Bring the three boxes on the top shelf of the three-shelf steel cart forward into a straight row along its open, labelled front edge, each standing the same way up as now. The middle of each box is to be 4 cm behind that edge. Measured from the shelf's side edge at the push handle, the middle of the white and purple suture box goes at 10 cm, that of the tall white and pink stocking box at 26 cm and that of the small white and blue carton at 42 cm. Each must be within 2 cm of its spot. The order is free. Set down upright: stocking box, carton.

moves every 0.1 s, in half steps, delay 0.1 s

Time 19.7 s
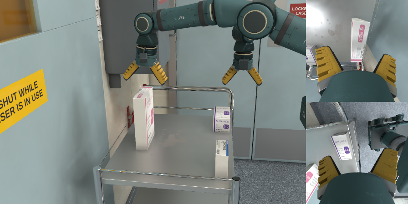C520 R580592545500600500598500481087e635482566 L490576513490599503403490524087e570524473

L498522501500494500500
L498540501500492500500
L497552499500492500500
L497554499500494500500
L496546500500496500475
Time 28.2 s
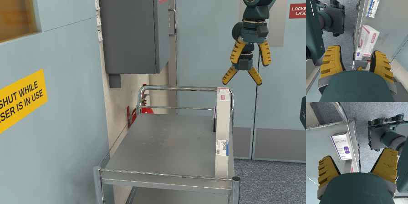C520 R580592545500600500598500481087e636482566 L571557492494600501402494518065e624472434

done
